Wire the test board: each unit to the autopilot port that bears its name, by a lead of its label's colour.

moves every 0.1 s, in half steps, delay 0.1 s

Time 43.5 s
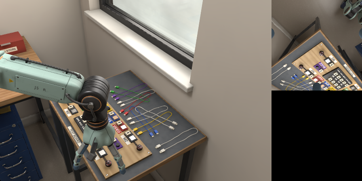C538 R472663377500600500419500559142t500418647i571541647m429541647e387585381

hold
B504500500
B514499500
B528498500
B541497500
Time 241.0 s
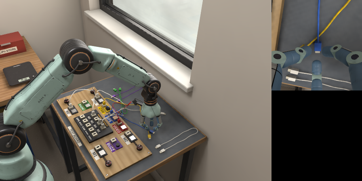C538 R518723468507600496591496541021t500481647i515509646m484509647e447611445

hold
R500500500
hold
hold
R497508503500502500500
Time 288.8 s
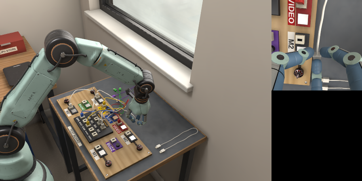C538 R499709464488598517599510513013t500486646i513507647m488507645e438599436

R481504477503506503500
R489504489
Rm507496497
hold
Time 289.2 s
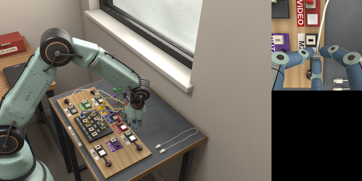C538 R495710460487597520599512507013t500486646i513507647m488507645e435596433

hold
R493502505t500510495i489487492m505497497
R485508510501500502500i490488492
R478516515i490488493m504498498
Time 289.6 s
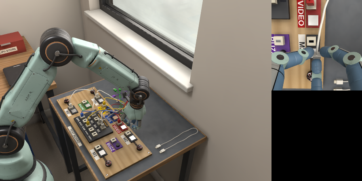C538 R494710461486597520599512507012t500486646i513507647m488507645e435596433

R475524518503500501500i491488493
R477530517m503498498
R483536511503500501500t500509496
R491532505i491489493
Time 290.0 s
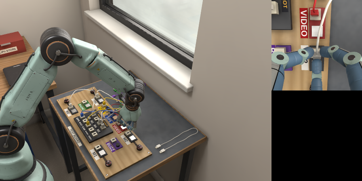C538 R489716464486597521599513508013t500486646i513507647m488507645e435597435

R496526501
R498518501
R500514500
R500508500
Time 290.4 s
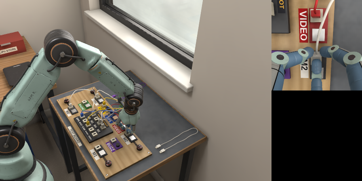C538 R488721465485596522599513508013t500486646i513506646m488507644e437599436

R500506500t501510495i490490494m501499500
hold
hold
R501504497t501509495i490492494m498500501
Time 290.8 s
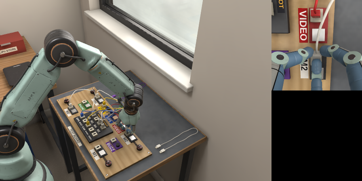C538 R488721465485596522599513507013t500486646i514506647m489506644e438599436

R504502494501500502500t501508496i491493495m497501502
R505502492t501507497
R507504491500500500500t501507497i492494495
R505502492499498496500t501507497i492494496
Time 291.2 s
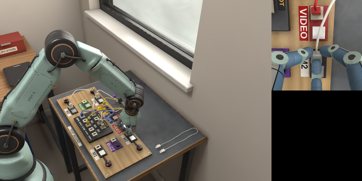C538 R489721463485596522599514508014t500485646i514506647m487507645e438599436

R504500492495496493500t500506497i492496496m504499498
R504498494495494491500i492496497
R504498494494494489500
R502496495495496491500
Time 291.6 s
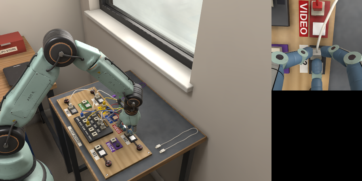C538 R489720462489598519599509511012t500485646i514507647m489506644e437598436

R502496495495496491500m499500500
R504498494495494491500t500505498m499500500
R502498495495494491500
R501498497498498494500
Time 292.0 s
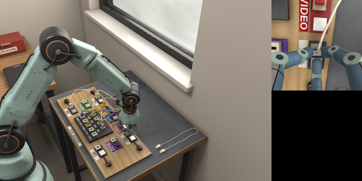C538 R490720461495599515599503514012t500486646i513508647m489506643e434597436

hold
hold
hold
R493496509498504507500t500509496i491491494m504498498
R489494517499508513500t500510496i490490494
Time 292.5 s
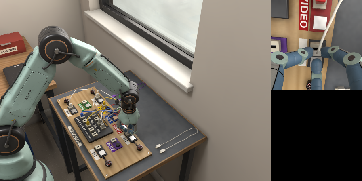C538 R490720461497599515599501514012t500485646i512508647m489506643e433596436

R494504513502508510500i490489493m504498498
R500512504t500508496i491489493
R500510500500500500500
hold
